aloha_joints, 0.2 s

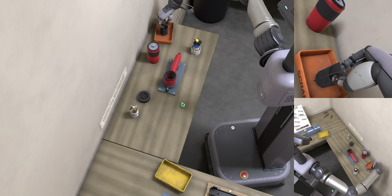R joints 128 94 46 81 -66 -52 -41, 455 -481 66, 3 3 -100, 94 33 4, 2, tips 13 30 103, 14 53 104, 6 38 53, -9 36 46. Torso joints 711. Camera 627 664 1480, -3 -47 -88, -99 11 -3
[2.237, 1.641, 0.809, 1.412, -1.155, -0.912, -0.714, 0.03, 0.013, 0.030, 0.103, 0.014, 0.053, 0.104, 0.006, 0.038, 0.053, -0.009, 0.036, 0.046, 0.711]

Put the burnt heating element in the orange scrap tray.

[2.237, 1.641, 0.810, 1.412, -1.156, -0.912, -0.715, 0.05, 0.014, 0.028, 0.103, 0.014, 0.052, 0.104, 0.006, 0.038, 0.053, -0.009, 0.036, 0.046, 0.711]
